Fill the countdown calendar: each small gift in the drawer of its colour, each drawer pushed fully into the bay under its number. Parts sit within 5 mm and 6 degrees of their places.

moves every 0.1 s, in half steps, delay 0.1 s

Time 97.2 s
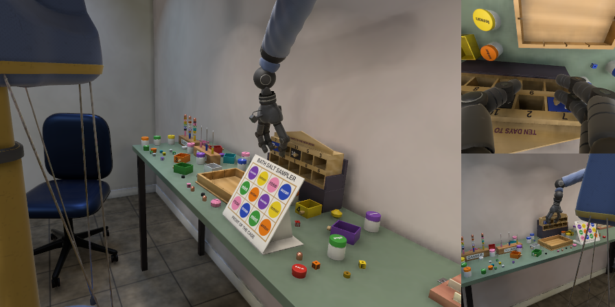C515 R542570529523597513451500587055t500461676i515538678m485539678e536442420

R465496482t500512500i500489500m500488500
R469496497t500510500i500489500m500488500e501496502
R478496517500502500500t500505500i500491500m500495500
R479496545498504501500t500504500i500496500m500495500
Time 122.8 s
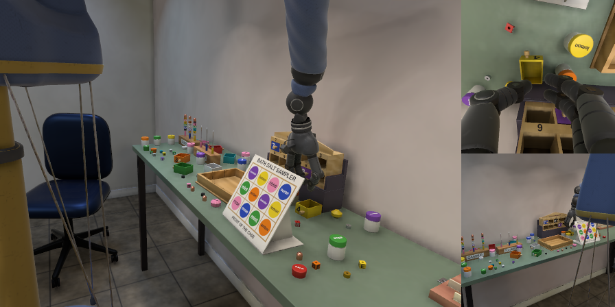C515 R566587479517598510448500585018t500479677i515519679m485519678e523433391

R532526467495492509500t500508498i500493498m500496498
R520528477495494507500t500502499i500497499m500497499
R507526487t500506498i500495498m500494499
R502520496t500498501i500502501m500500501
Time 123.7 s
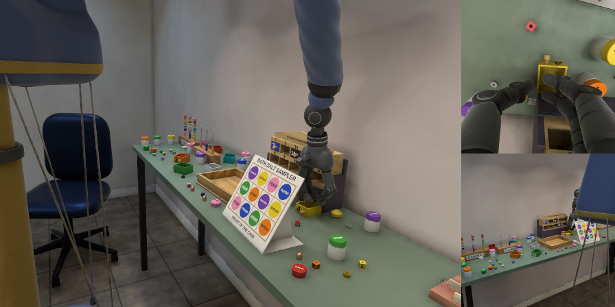C515 R570595475512599508445500584013t500481676i515517678m485517678e525436395

R497508502
R498516501
R497520500
R497520500
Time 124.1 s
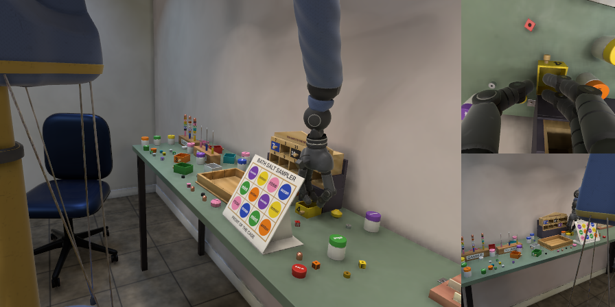C515 R570598475512599508445500584013t500481676i515517678m485517678e526438396

R497516500
R497508500
hold
hold
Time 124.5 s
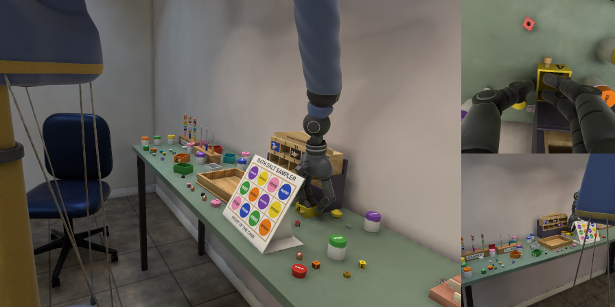C515 R570601475512599508445500584013t500481676i515517678m485517678e526439398

Rt500503500i500496500m500497500
R497498500t500504500m500496500
Rt500504500i500495500m500496500
Rt500504500i500495500m500496500
Rt500504500i500495500m500496500
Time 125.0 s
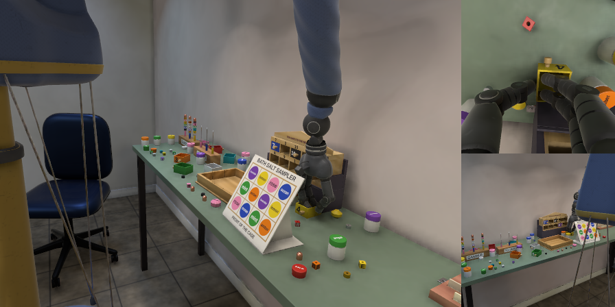C515 R570601475512599508445500584004t500486676i515512678m485513678e527439398

Rt500504500i500495500m500496500
Rt500499500i500499500m500496500
Rt500502499i500498499m500499499
Rt500507497i500494497m500496498
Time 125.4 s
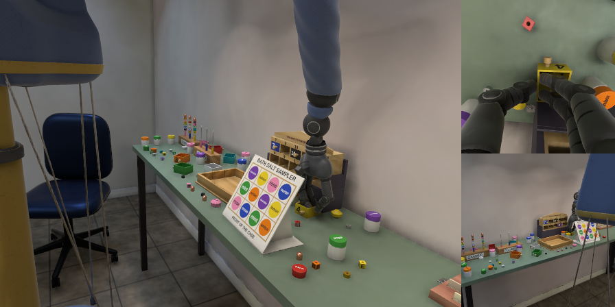C515 R570601475512599508445500584001t500487677i515510678m485510678e527439398

Rt500513495i500491496m500493497
Rt500513494i500490496m500491496
R497494500i500490496
R497486500
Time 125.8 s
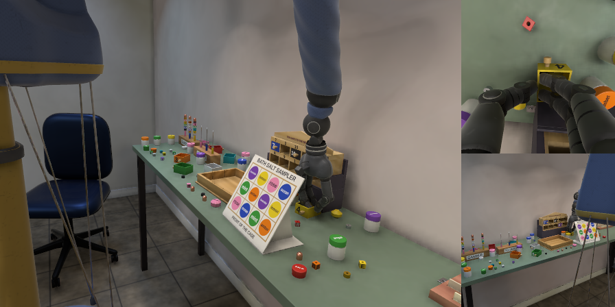C515 R570601475512599508445500584000t500489676i515509678m485510677e526439398

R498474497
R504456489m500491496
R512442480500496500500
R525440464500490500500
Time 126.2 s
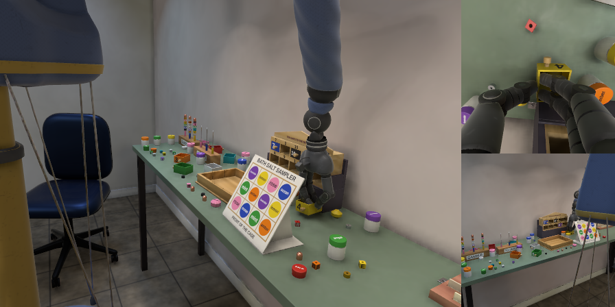C515 R572593473512599508444500583000t500489676i515509678m485510677e524435393

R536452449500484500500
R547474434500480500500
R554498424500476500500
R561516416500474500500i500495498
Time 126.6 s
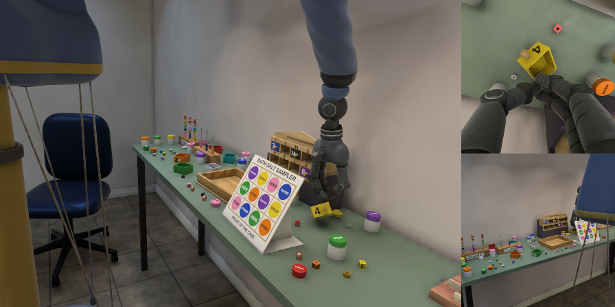C515 R581588460511599509433500574000t500495673i515504676m485506675e521430388

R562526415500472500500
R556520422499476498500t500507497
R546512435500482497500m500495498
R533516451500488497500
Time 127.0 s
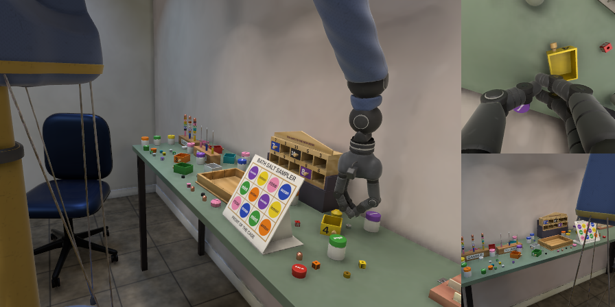C515 R594593444508599511421500561000t500495673i515504676m485506675e521431388

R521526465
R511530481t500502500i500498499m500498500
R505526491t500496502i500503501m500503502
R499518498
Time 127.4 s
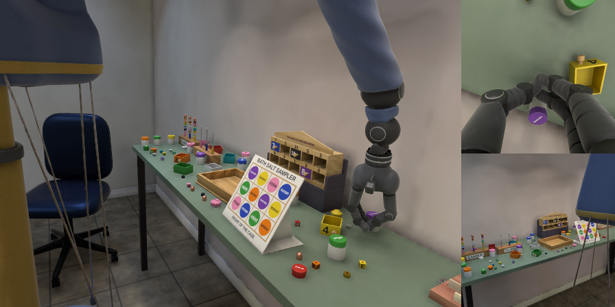C515 R597598439508599511419500559000t500494674i515504676m485507676e523434391

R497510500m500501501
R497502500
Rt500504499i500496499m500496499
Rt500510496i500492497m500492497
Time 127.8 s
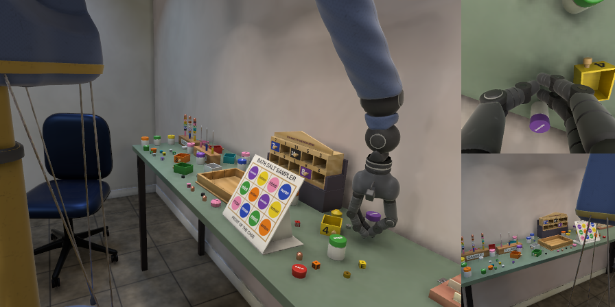C515 R597601438509599511419500559000t500491675i515507677m485508677e523435391

Rt500511495i500491496m500492496
Rt500507497i500494498m500495498
Rt500502499i500498499m500499499
R497494500t500493501i500507501m500507501
R497488500t500487501i500512501m500511501
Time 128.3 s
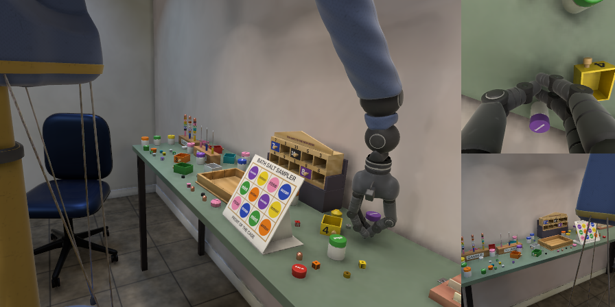C515 R598601439509599511419501559000t500492675i515506677m485507677e523435391

R497484500t500489502i500511501m500510501
R497474500
R496468498
R496470498t500499500
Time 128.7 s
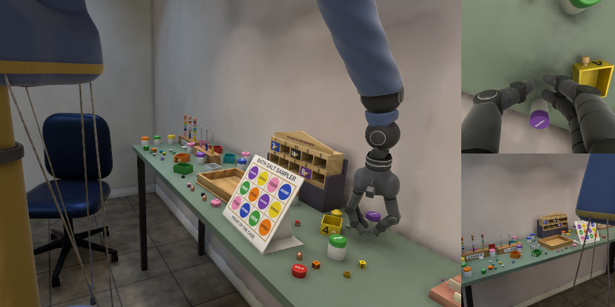C515 R598597439509599511419501559012t500482677i515517678m485517678e522432389

R497480500
R498488501
hold
R497496500
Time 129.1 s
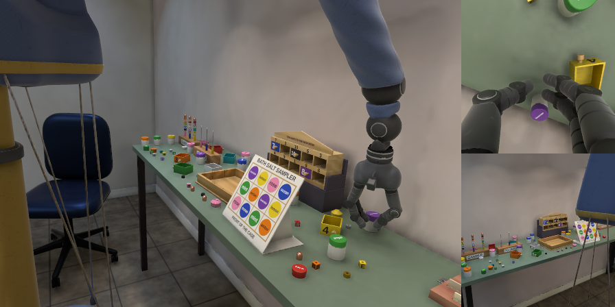C515 R597594439509599511419501559013t500481676i515517678m485517678e521431388

hold
R497494500t500496500i500505500m500505500
R497486502t500494500i500507500m500507500
R495478509
R489478524t500497500i500503500
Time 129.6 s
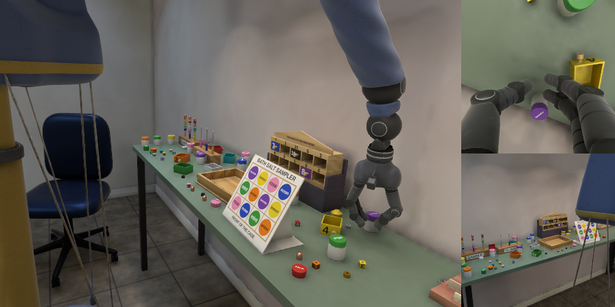C515 R597592439509599511420501559024t500476677i515523678m485523678e521430388

R485482542
R480484562500498500500
R478482571500494500500
R480480565501482502500
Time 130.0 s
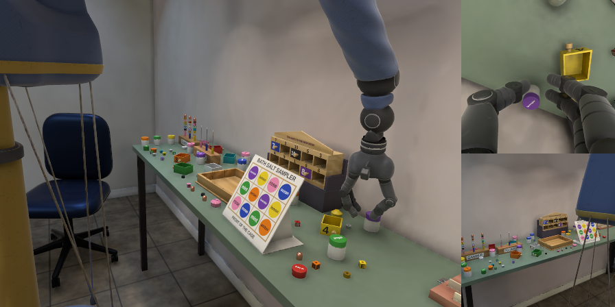C515 R594589451509599511418501558026t500475677i515524678m485524678e522431389

R484476551500466503500
R485478545500450503500
R486482550501438504500
R486492552501430504500
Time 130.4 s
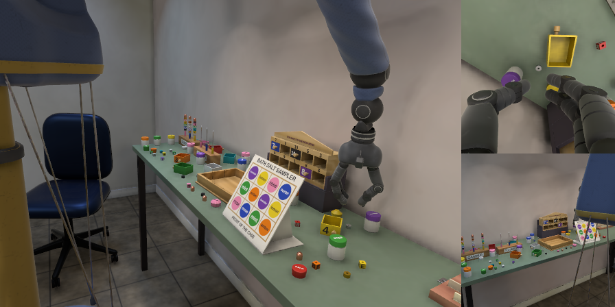C515 R591586461504599513406499533026t500475677i515524678m485524678e524433392

R485504555501426504500
R486518550498428504500e531538558
R488526543498434504500e531538565
R489532537498440501500
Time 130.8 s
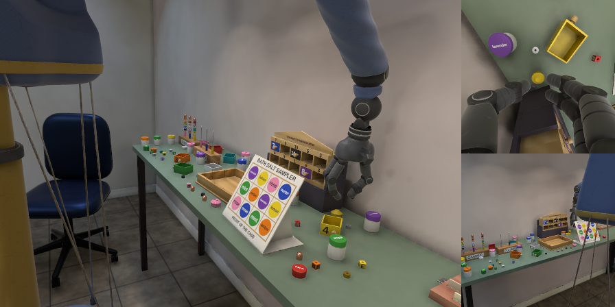C515 R589588471494599512401496485026t500475677i515524678m485524678e529439401

R491536527498456501500
R495532509498478501500
R494524505500490500500
R494512499
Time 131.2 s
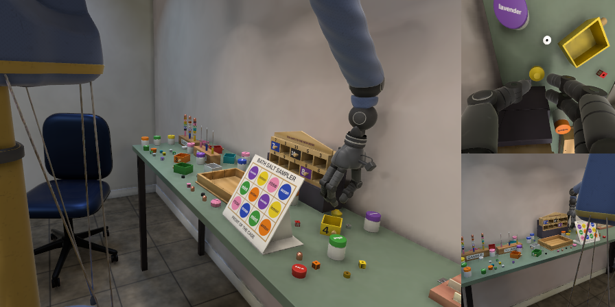C515 R588597476489599509410494457026t500475677i515524678m485524678e531444409

hold
hold
hold
R500500503
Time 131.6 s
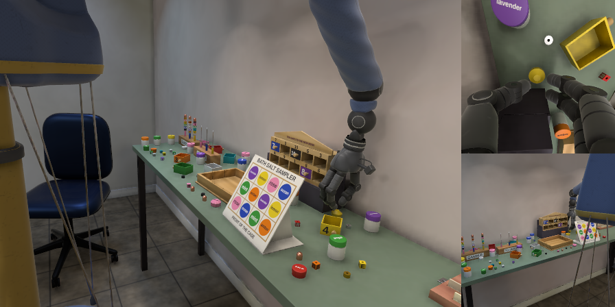C515 R587597476489599509410494456026t500475677i515524678m485524678e532444409

R498506504
R497512502499502498500
R497514500
R499512498
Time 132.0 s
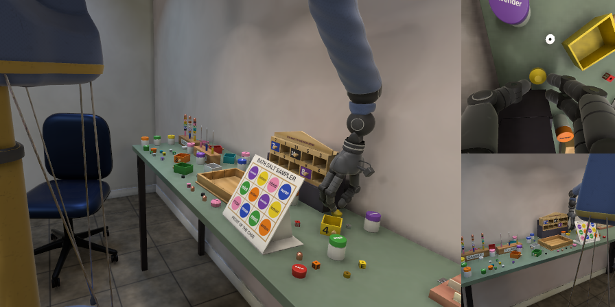C515 R588600476490599508410494457026t500475677i515524678m485524678e532446411

R499510498
R497504500
hold
hold
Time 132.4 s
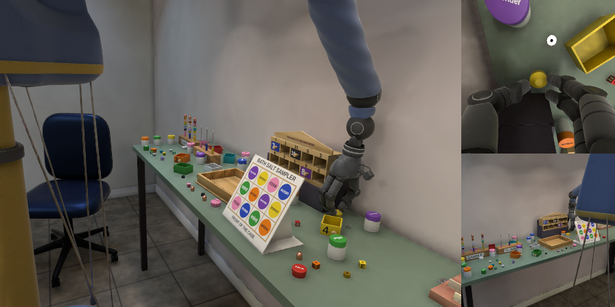C515 R588602476490599509410495457026t500475677i515524678m485524678e532447411

Rt500505501i500496501m500506500
Rt500511497i500491497m500509502
Rt500512496i500491497m500509502
Rt500512496i500491497m500509502
Rt500511496i500491497m500509501
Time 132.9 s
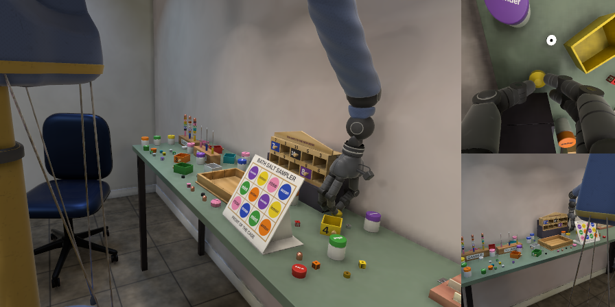C515 R588602476490599509410495457019t500485674i515519677m485534680e532447411

Rt500511496m500509501
Rt500509496m500509501
Rm500509500
Rm500510500
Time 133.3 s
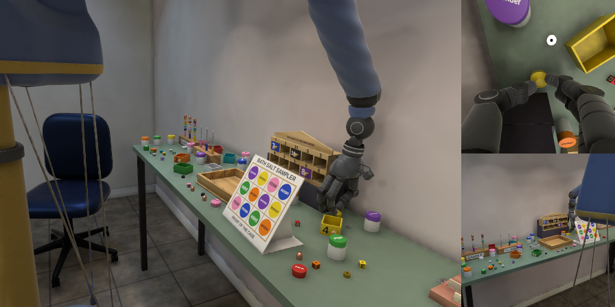C515 R588602476490599509410495457024t500487674i515520678m485546681e532447411

Rm500510500
hold
hold
R497488500
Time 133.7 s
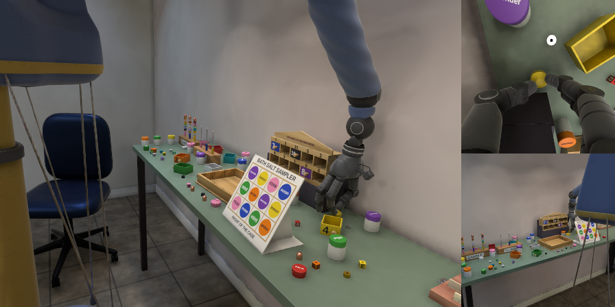C515 R588602476490599509410495457028t500487674i515520678m485554681e532447411

R496478498500502500500
R497462492
R500452484500506500500
R503456469500512500500
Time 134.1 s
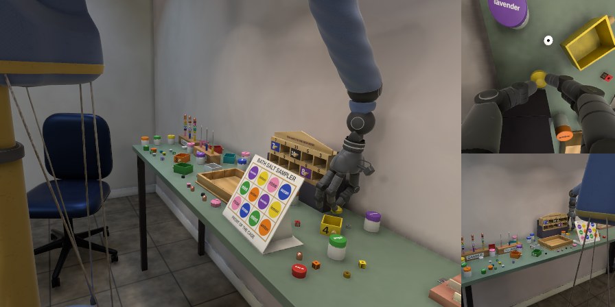C515 R588594474490599509408495460028t500487674i515520678m485555681e531443407

R505470455500520500500
R509478431500530500500
R509480416500538500500
R509480406500542500500
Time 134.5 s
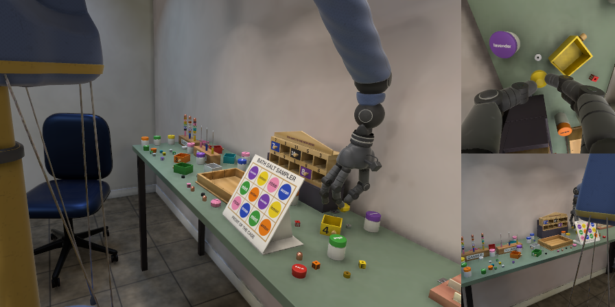C515 R590590459493599510402495483028t500487674i515520678m485555681e527438398

R510482410502538499500
R508488427502528499500
R505498445500516500500
R503508469500508500500
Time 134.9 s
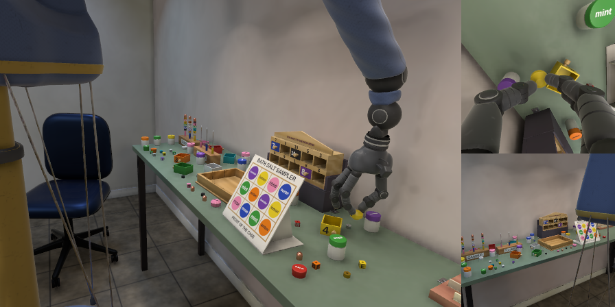C515 R592589445495599512400495501028t500487674i515520678m485555681e523433391

R499514486
R496510495
hold
hold
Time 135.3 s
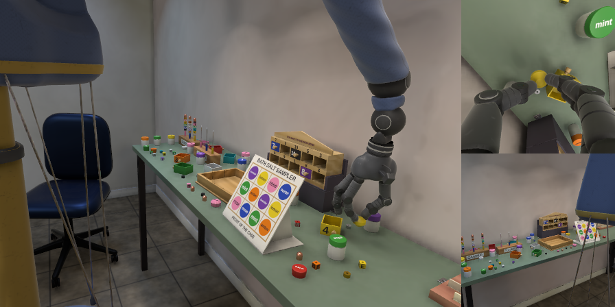C515 R593591443495599512400495502028t500487674i515520678m485555681e523433391

R497494500
hold
hold
R498496501
R500496503
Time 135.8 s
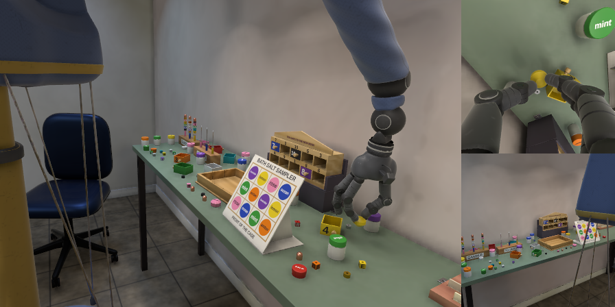C515 R593591444495599512400495502028t500487674i515520678m485555681e523433391

hold
hold
hold
R491490502
R484486505
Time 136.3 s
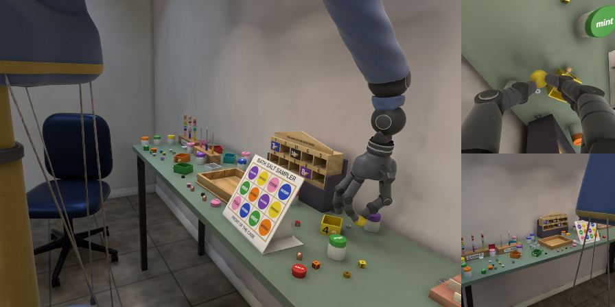C515 R593591444495599512400495501028t500487674i515520678m485555681e523433391

R470486514500496500500
R456488522500490500500
R446488528500480500500
R440488530500470503500
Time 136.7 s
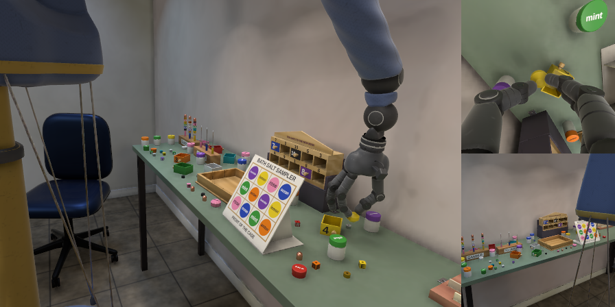C515 R584589448495599512400495494028t500487674i515520678m485555681e521431388

R449494526500474503500
R465502520500482500500
R480510511500490500500
R488516504
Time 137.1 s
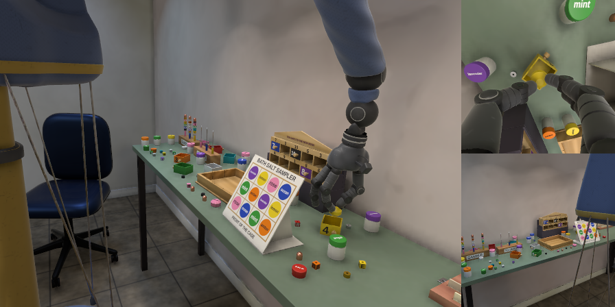C515 R577589453493599511402495480028t500487674i515520678m485555681e521431389

hold
hold
R499496498
hold
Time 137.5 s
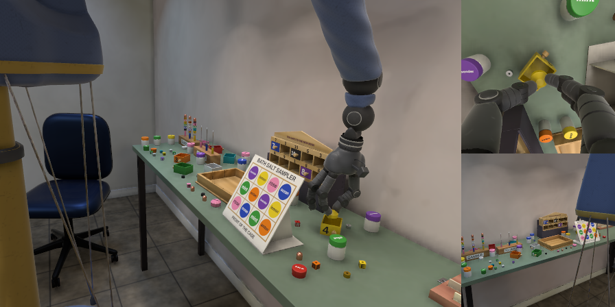C515 R576591453492599511402494479028t500487674i515520678m485555681e522431389

R497496500
hold
R500500500
R502506503502498499500
R502514503
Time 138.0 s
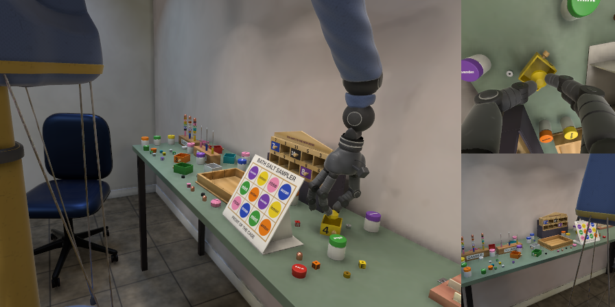C515 R577592453492599511402495479028t500487674i515520678m485555681e522432390

R500520503
R498522501
R497520500
R496516498
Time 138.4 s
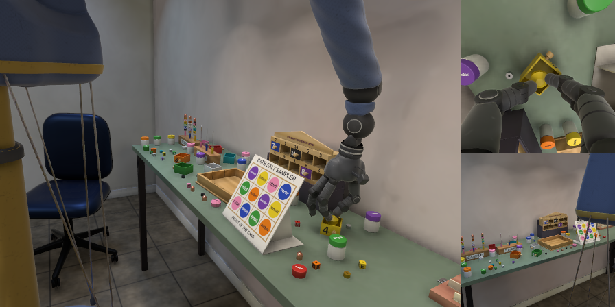C515 R577597454492599511403495478028t500487674i515520678m485555681e524435392

R496512498
R497506500
hold
hold
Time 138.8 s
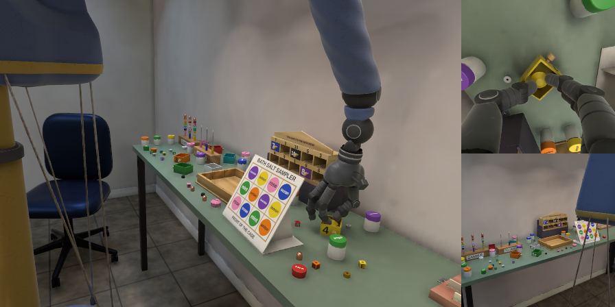C515 R577599453492599511403495478028t500487674i515520678m485555681e524436393

hold
R494496499t500494502i500501500m500500497
R492494499m500497497
R492484499i500501500m500493498
R494472499500502500500t500497501m500489499
